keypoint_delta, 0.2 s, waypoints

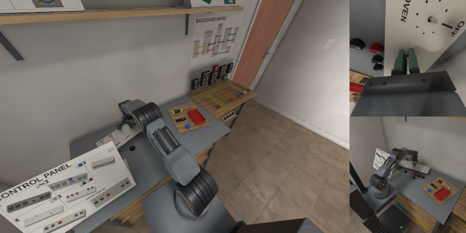R -309 660 560, -1 100 0, -97 -1 23, 9. Base. Camera 750, 0 71 71, 100 0 0

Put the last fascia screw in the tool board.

R550503520490501495513501505 B500500500
